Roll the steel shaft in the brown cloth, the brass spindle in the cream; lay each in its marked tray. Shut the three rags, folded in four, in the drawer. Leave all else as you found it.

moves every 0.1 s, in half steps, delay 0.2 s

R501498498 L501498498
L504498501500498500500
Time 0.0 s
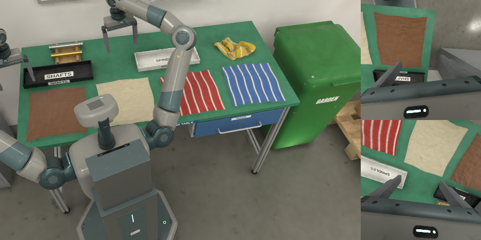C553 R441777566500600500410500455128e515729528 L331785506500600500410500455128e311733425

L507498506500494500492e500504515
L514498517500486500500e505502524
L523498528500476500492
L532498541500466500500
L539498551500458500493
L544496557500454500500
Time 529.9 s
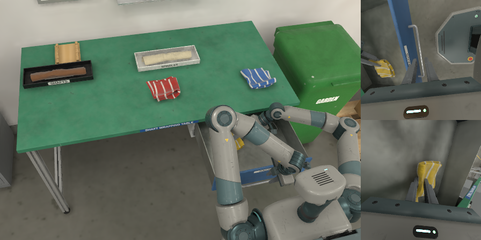C553 R590869497434573483429432482019e716822484 L620843427494597523524524406026e549747436

R504482499 L482466511500496500500
R512478501 L475458520499494498500
R520474504500500500503e516482496 L470452525499494498500
R524470503e516480496 L466450532499492498503
R526468503 L463448533499492498500
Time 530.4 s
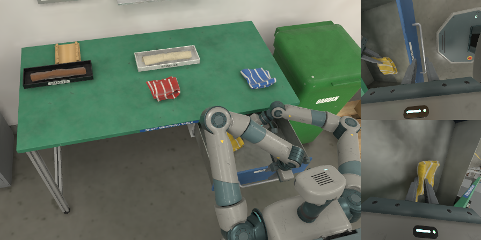C553 R591867498434573484429432483019e717821484 L617837430494597522526523406026e544746434

R526468503501500498500 L461448534497490497500
R528466504501500496500 L456448537497486497500
R532460505504500493500 L442452541497480495500e424506467
R536456504505500489503 L427456549497472495500
R539452503507502483500 L411460555498464493503
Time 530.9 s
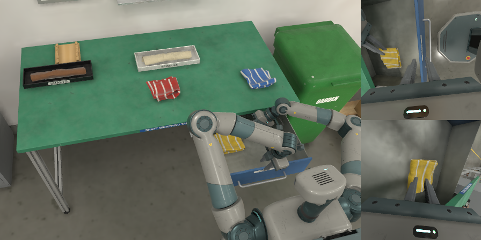C553 R596861499434574484429432483022e721817482 L610828437495598520532521408029e532746429

R541448502508502479500 L397462559498458491500
R543446502509502476500 L390462562498454491500
R546444501509502476503 L388464563498452491500
R546444501509502476500 L390464564498452491500
R548446501509502476500 L390464564498450493500e432522453
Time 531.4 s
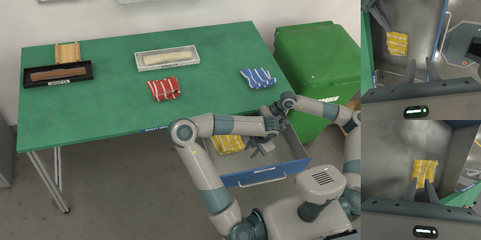C553 R604852500443581488421442480028e723807482 L592820448496598517555516418032e514749421

R546444505509502476500 L394466565498450493500e445518459
R546444507509502476503 L399470566499450496503e461512468
R543442509511502476500 L409478567500452500500
R542442512511502476500 L417484569503452505500
R542440514511502476500 L425488572502452509500
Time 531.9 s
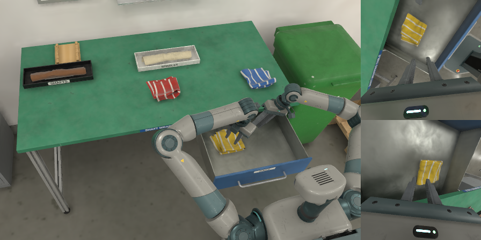C553 R613841501457590495413457478031e723795481 L571814461496599513580511441035e500754412

R541440518511502476500 L427492572504450509500
R541440518511500478500e482440491 L429494573504450509500
R541440518511500476503 L431494573504450509500
R542438519511500476500 L431494573503452511500
R542438519511502476500 L431492573503452511500
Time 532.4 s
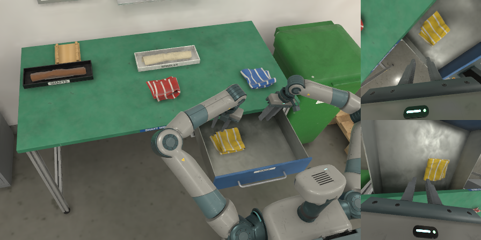C553 R621830504471596502407472476031e721783479 L556812475488599511594515470035e500754413

R542438519511502476500 L431492572503452511500
R542438519511502478500 L431492572503450511500e537498532
R541440518511502478500 L434492568504452509500
R537444515511500478500 L438494563504456509500
R530452511508500481500 L449494552504464507500
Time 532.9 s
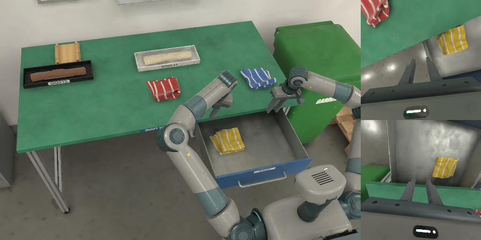C553 R629818508486599509404489476034e717773476 L543811490478597506598522502035e505754418

R522464509506500487500 L462496539502474507500
R515478505 L477496522501484504500
hold
R504494499501500498500
hold
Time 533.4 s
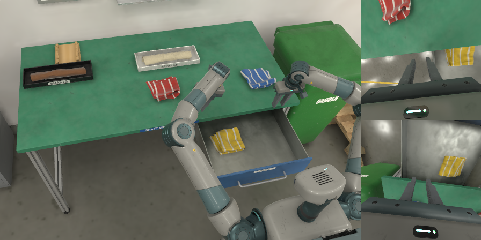C553 R634811511496599513403499476034e715767474 L534810499473596502594526523035e511755423

R499498498 L501498498502500501500
hold
hold
B501500500
B507500500
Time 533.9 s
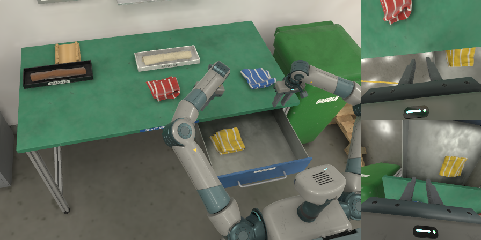C553 R634811511496599513403500476034e714766474 L534810499473596502594526524035e511755423

B519500500
B533500500
B542500499
B546500499
B544500499
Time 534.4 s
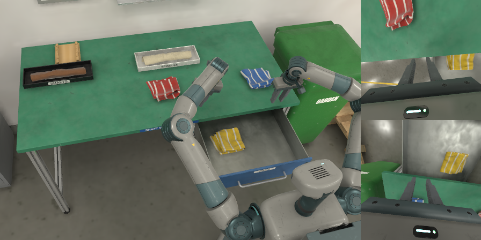C553 R632811522496599513403500476034e711766486 L531810510473596502594526524035e508755435

B536500500
L500494492 B524500500
B511500500
hold
hold
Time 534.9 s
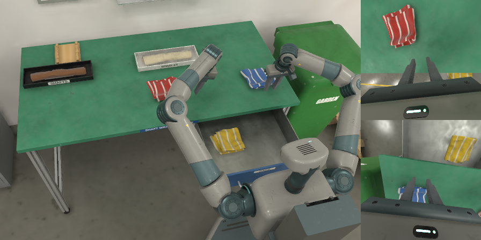C553 R628811538496599513403500476034e708766500 L528811526473596502594526523035e505755449

hold
hold
hold
hold
hold
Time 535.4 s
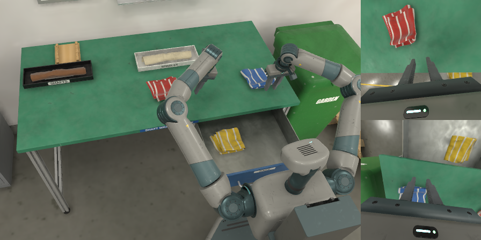C553 R628811537496599513403500476034e708766501 L528811526473596502594526523035e505755450

hold
hold
hold
L500500506499500504500
L500504515500500508500
L499510531497500516500
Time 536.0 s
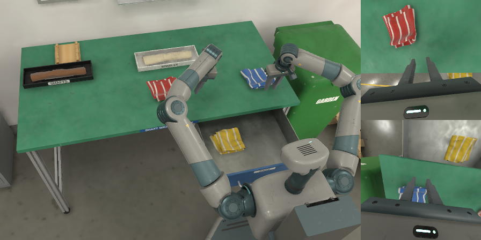C553 R628811537496599513403500476034e708766501 L528810526473596502594526523035e505755450

L499516548497502524500
L499520568495502532500
L499524583495502538500
L498526591494502542500
L498526593495504544500
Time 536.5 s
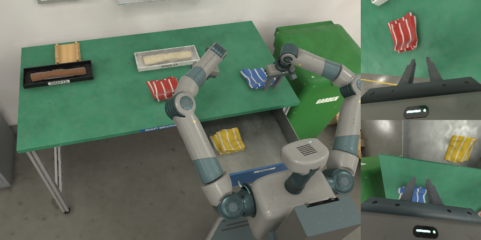C553 R628811537496599513403500476034e708766501 L527813534461592500590538522035e513756457

L497524587496504541500
L497520574498504537500
L498514556498502529500
L499508539498502520500
L498504522
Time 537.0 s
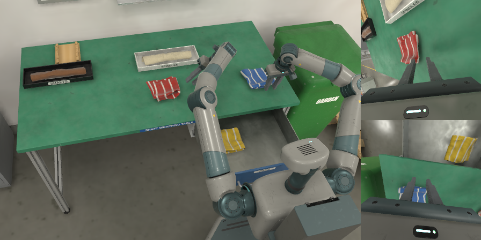C553 R628811537496599513403500476034e708766501 L527819552437577497576563519035e539766474

L497500510500500506500
hold
hold
hold
hold
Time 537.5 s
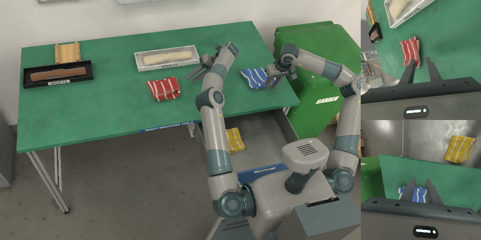C553 R628811537496599513403499476034e708766501 L527819555433574497572567518035e544769477

hold
hold
L497498495
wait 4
L493502496501500496500
L487504496503500488503
L474508495504500478500
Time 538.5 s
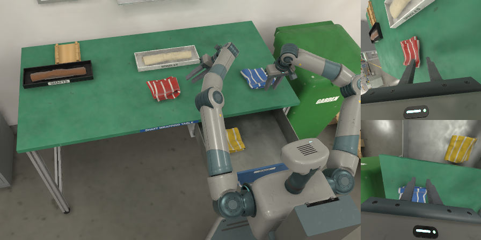C553 R628811537496599513403499476034e708766501 L527819555433574497572567518035e544769476

L466510496505498468500
L457514496505498460500
L456516495505498456503
L454516495505498456500
L456514495505498456500
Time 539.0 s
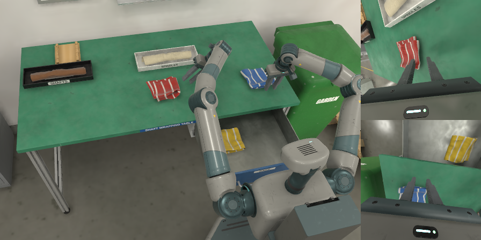C553 R628811537496599513403499476034e708766501 L522821555444583498581555520038e535768474

L457514496507496456500
L461514497505496460500
L470520497506498466500
L480524496505500474503
L489528495504500480500
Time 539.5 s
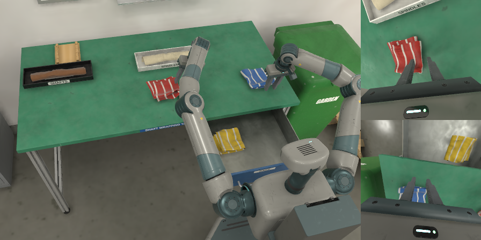C553 R628811537496599513403499476034e708766501 L514824555470596501593529523041e522771470

L493530496505500485500
L495532494504500487500
L497532497504500487500
L497526497503500488500
L497518497502500492492
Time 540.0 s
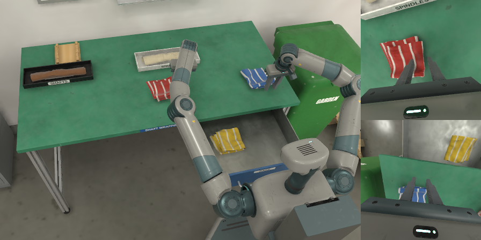C553 R628811537496599513403499476034e708766501 L511831555485599504596514524044e512776467

L497510497
L495504494501500498489
L492502493
L490500493500500500492
L487500494
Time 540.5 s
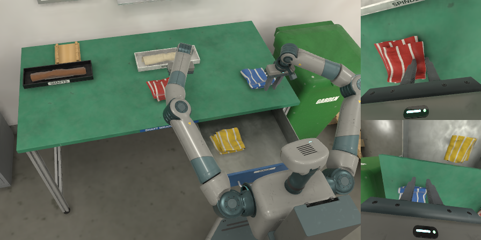C553 R628811537496599513403500476034e708766501 L510834555489599505597509524029e510777467

L487498494500500500492
L489498495
L489498495500500500493
L489498495500500500493
L491502495
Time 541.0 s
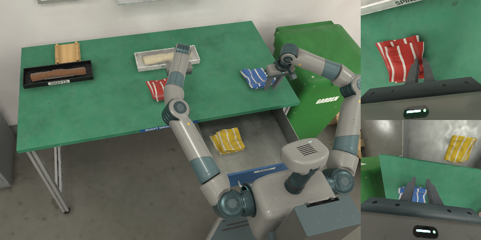C553 R628811537496599513403500476034e708766501 L508834554490599505597509524013e509777466

L493502496
L495502496
hold
L497502497
hold
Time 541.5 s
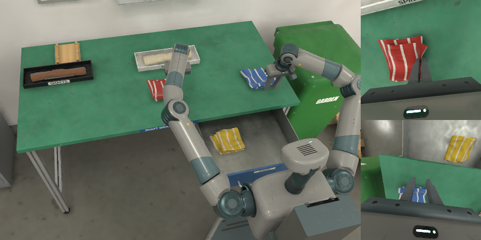C553 R628811537496599513403500476034e708766501 L506834553490599504597509524004e508777466

hold
hold
L501500498500500500497
L501498498
L501498498
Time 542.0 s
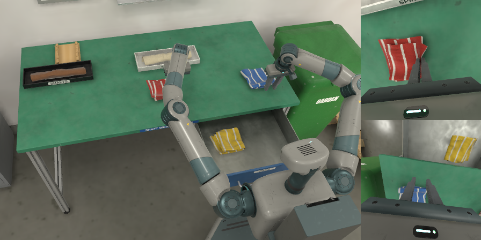C553 R628811537496599513403500476034e708766501 L506834553490599505597509524004e508778465

L501496498
hold
L501494498500500500504
hold
hold
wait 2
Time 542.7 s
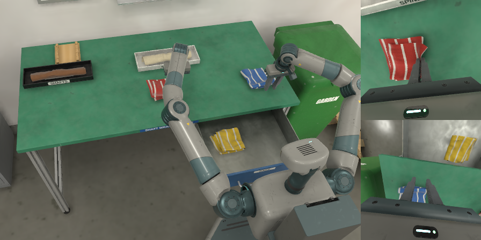C553 R628811537496599513403500476034e708766501 L505833553490599504597509524003e508777466

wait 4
L503498497
hold
hold
hold
R501498498500500500503 L502494499
R500498500 L505488497
R499498502 L509476496499498502500
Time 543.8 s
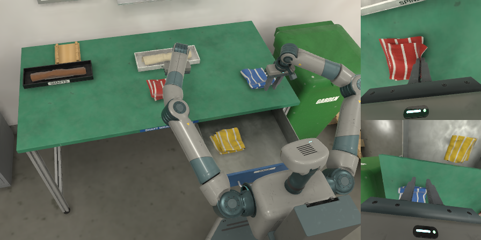C553 R628811537496599513403500476034e708766501 L506833553490599504597509524003e508777466

R499498504500500500503 L514466496
R498498506 L518456497499496504500
R498498508 L522448496499496504500
R496498507 L524444497498496506500
R495498509500500500503 L526442495
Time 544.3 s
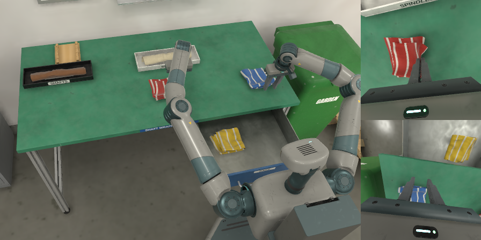C553 R628811538496599513403500476040e708766501 L508828553489599504596510525003e510775466

R495496509 L528440496496498505500
R495496511 L533438493496498505500
R494498515502500499500 L540440491496498507500
R492498519 L545440488497498510500
R492498521 L552438486497498510500
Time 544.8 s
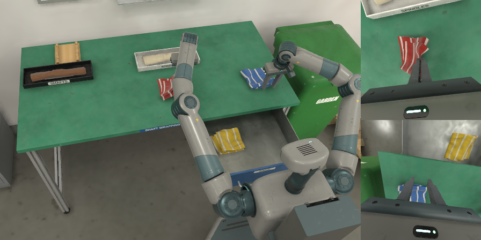C553 R627810540496599513403500476043e706766501 L513817553486599502595513527003e519770468

R489498522 L555438483497498510500
R489498522 L560442480495500511500
R489500522 L561444476495500511500
R489500522 L562454466495500511500
R489500522 L560462453495500509500e515462484
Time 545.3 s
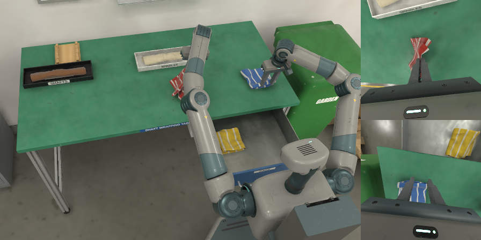C553 R625810545497599514403500476043e702767503 L525804550478598499594521527003e530763470

R487498521501500498500 L560474438495500509500e495450467
R486498521501500496500 L559486426495498509500e483446459
R486498521 L562492416495498509500e481446457
R486500519501500496500 L561498412495498509500e488444455
R486502519501500496500 L562498410493498508500e498448458
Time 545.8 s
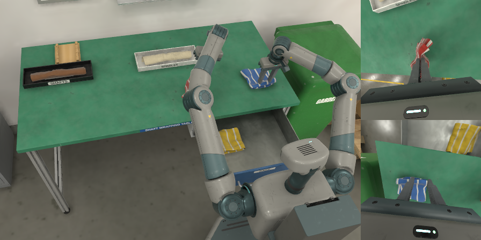C553 R623811550498599513403501476043e698767504 L535799541472596497592528527003e530755465

R488500519503500497500 L562500410493498508500
R488500519503500497500 L562498410493498508500
R487500521503500497500 L562498410493500508500
R487502521501500496500 L562498410495500509500e512464472
R486502521501500496500 L559498411495500509500e527452466
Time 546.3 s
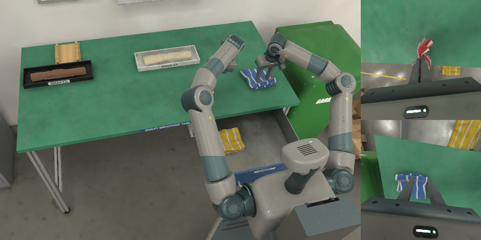C553 R620811554500599514403504476043e693767505 L548799525466594493590535526003e528744456

R486502519501500496500 L557500411495498509500e532450463
R486500519501500496500 L554504409495498509500
R487502517501500496500 L548508408495498509500
R484502518502500494500 L542514408495498511500
R484504518 L536516406495500511500
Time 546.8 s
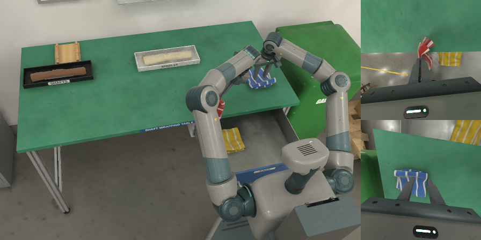C553 R618812558503599514403506476043e687767505 L559800508459591491587542526003e532735448

R483502516504500495500 L534520406495500511500
R485504516 L530520405497500512500
R485502514503500497500 L528522404497498512500e519476477
R485504516501500496500 L528522406497498512500e521476477
R485502516501500496500 L528522406495498509500e525476478
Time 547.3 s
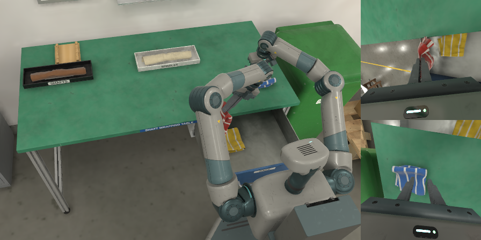C553 R614813562506599516403510476043e679767506 L566804488452587489583550524003e535728442

R485504516502500494500 L528522406495500509500e528478481
R485502516 L528524406495500511500e532480484
R485502514503500497500 L526528412497500512500
R486502513503500497500 L523532421497500512500
R488504511 L517540436497500512500
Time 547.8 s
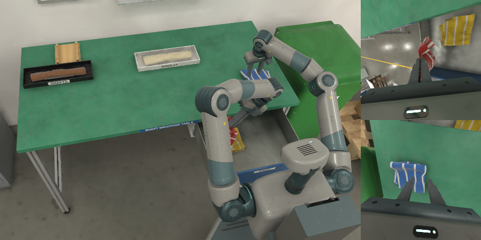C553 R612814565509598516404512476043e673768506 L571808472446583487580555523003e540724438

R489504509501500496500 L510550451497498512500
R491504508501500496500 L504558464496498513500
R494502507501500496500 L503564474496498513500
R494502505501500496500 L502566480496500513500e539532551
R495502503 L502568480496500513500e538536555
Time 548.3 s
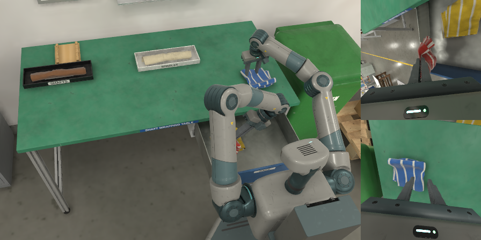C553 R609815568511598517404515476043e668769506 L574817461439578485575563522003e547723439

R495502503501500496500 L501564484497500512500
R495502503 L498556485497500510500
L500542487498500508500
L501530490
R498498499
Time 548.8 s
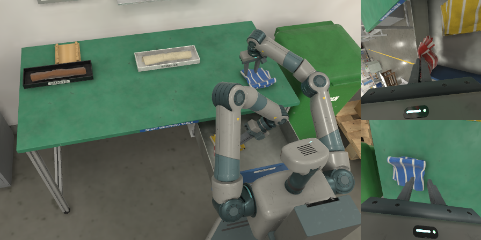C553 R609815569513598517404517476043e665769506 L574830458433572483569569521003e555729448

hold
L499502498
hold
L499500498501500502500
hold
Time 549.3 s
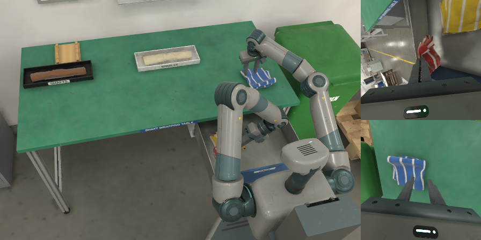C553 R608816569513598517404517476043e664769505 L574833458432571482568570520003e558730450

L501498498
hold
hold
hold
hold
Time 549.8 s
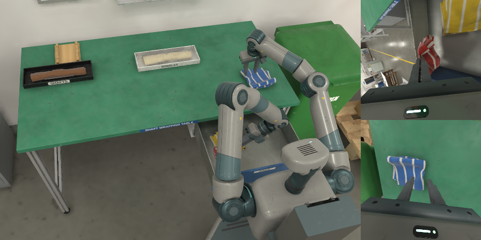C553 R608816569513598517404517476043e664769505 L574833458431570483567571521003e559730450

L498498499
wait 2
L497504497
L495508494
L490518493499500504500
L486526490
L481536488498500508500
L477542485498500508500
